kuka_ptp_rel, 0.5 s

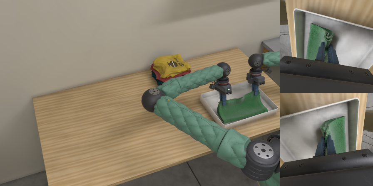R joints 98 49 -106 115 108 -87 -27, 627 -196 81, -33 0 -94, -94 -1 33, 7. L joints 90 33 -96 111 106 -88 -12, 624 29 81, -33 0 -94, 94 1 -33, 11. Torso joints 586. Base. Camera -437 931 1389, 69 -25 -68, -34 -94 -1

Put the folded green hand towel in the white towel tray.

R: PTP_REL {A1 -3.23, A2 -2.74, A3 -0.85, A4 -6.44, A5 3.02, A6 -1.61, A7 -4.15}
R: GRIP(4.6)
L: PTP_REL {A1 -2.74, A2 -1.61, A3 -1.17, A4 -6.40, A5 3.30, A6 -0.99, A7 -5.12}
L: GRIP(6.0)
